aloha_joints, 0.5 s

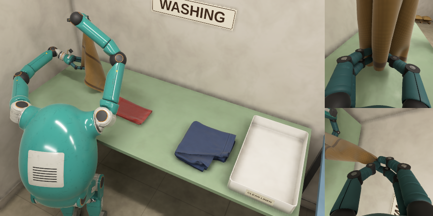R joints 161 46 -65 70 71 -94 51, 605 -30 521, 86 9 -50, 50 5 86, 0, tips 0 -5 146, 12 6 147, -12 0 147. L joints 110 54 -59 58 -30 76 -164, 636 39 186, -14 -93 -33, -99 15 0, 25, tips 0 21 145, 12 -22 146, -12 -21 147. Torso joints 318. Base. Camera -1011 -591 1297, 75 4 -66, 8 -100 3
[1.928, 0.945, -1.026, 1.010, -0.531, 1.321, -2.866, 0.20, 0.000, 0.021, 0.145, 0.012, -0.022, 0.146, -0.012, -0.021, 0.147, 2.812, 0.799, -1.126, 1.227, 1.235, -1.640, 0.888, 0.00, 0.000, -0.005, 0.146, 0.012, 0.006, 0.147, -0.012, 0.000, 0.147, 0.318, 0.000, 0.000, 0.000]

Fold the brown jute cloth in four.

[1.928, 0.945, -1.026, 1.011, -0.531, 1.321, -2.866, 0.07, 0.000, 0.013, 0.145, 0.012, -0.012, 0.146, -0.012, -0.012, 0.147, 2.812, 0.799, -1.127, 1.227, 1.234, -1.640, 0.887, 0.00, 0.000, 0.011, 0.137, 0.012, -0.007, 0.141, -0.012, -0.011, 0.141, 0.318, 0.000, 0.000, 0.000]
